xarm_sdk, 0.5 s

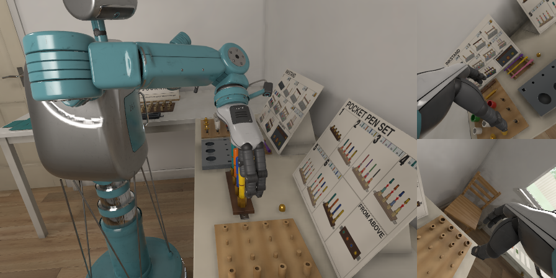R 456 -492 223, -1 -7 -100, 8 -99 7, 60, tips 16 10 124, 24 84 125, 6 84 125. L 409 238 225, 0 0 -100, -100 0 0, 96, tips 15 12 123, 21 -106 124, 4 -106 125. Base. Camera 388 -909 492, 0 92 -40, 100 -3 -7
right.set_servo_cartesian([455.7, -491.8, 223.3, 175.8, 1.0, 4.7])
right.set_gripper_position(527)
right.move_thumb(15.6, 9.8, 124.3)
right.move_index(23.5, 84.3, 125.1)
right.move_middle(6.4, 84.4, 125.2)
left.set_servo_cartesian([408.6, 237.9, 225.1, -180.0, 0.0, -90.0])
left.set_gripper_position(850)
left.move_thumb(15.2, 12.0, 123.1)
left.move_index(21.2, -105.7, 124.2)
left.move_middle(4.1, -106.2, 125.3)
base.move(0.0, 0.0, 0.0)

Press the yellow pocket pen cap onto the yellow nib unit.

right.set_servo_cartesian([455.3, -496.9, 224.7, 175.6, 0.9, 4.7])
right.move_index(23.3, 84.6, 125.5)
right.move_middle(6.3, 83.9, 125.1)
left.set_servo_cartesian([408.7, 238.1, 225.0, -180.0, 0.1, -90.0])
base.move(0.0, -0.1, 0.0)
